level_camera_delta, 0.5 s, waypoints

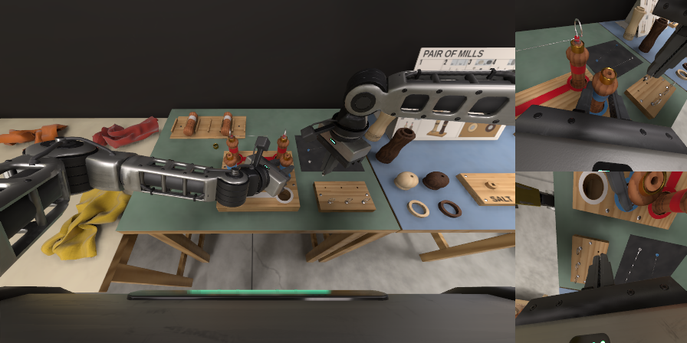R 186 372 273, 2 100 -4, -41 4 91, 1. L 79 398 301, 62 47 63, 71 1 -71, 27. Base. Head 0 55. Camera 487, 0 82 57, 100 0 0

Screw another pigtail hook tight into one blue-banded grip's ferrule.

R428436519500398499499 L501500500499499500473 B500500500
